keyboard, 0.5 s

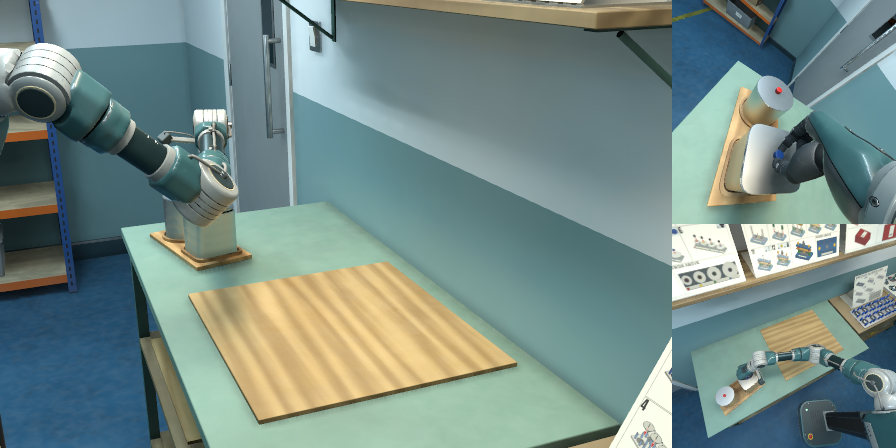R -315 542 1840, 1 100 -1, -20 1 98, 4, tips 15 33 124, 16 58 125, 7 45 63, -10 43 56, -22 42 51. Base. Camera 1510, -1 32 95, 100 2 0

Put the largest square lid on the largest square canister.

> f9 x4
